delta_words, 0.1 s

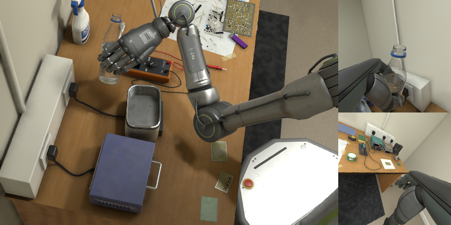R 782 1209 1546, 0 100 0, -57 0 82, 114, tips 18 -13 147, 25 124 148, 5 125 149, -15 125 145, -33 123 122. L -51 1196 868, -64 77 -4, 47 43 77, 47, tips 18 -23 148, 26 -86 149, 4 -91 149, -15 -89 144, -33 -87 130. Camera 1391, 9 86 50, 99 -11 0

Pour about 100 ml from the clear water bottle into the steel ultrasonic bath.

R right 0 tipaway 0 L right 16 up 11 near 48 tipnear 10 cw 5 tipright 2 close 15t500481496i498509498m502507498r501504500l500500500
